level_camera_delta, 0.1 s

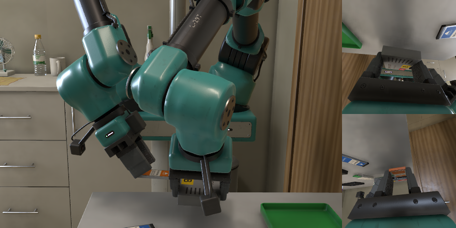R -53 272 720, 56 82 -7, 11 1 99, 33. L 51 278 634, 4 86 50, -99 -2 11, 69. Camera 345, 0 23 97, 100 -1 0

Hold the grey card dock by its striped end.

R509499500500500500468 L500500500500500500490
